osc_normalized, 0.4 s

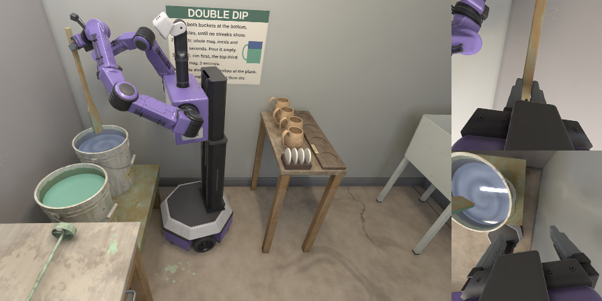R 437 -392 972, 0 0 -100, 0 -100 0, 94. L 516 -184 1283, 63 -63 -46, 71 70 0, 21. Base. Camera 255 1198 1629, -29 -75 -60, -95 32 5

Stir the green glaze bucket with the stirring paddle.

[0.000, 0.000, 0.000, 0.000, 0.000, 0.000, -1.00, 0.000, 0.000, 0.000, 0.000, 0.000, 0.000, 1.00, 0.000, 0.000, 0.000]
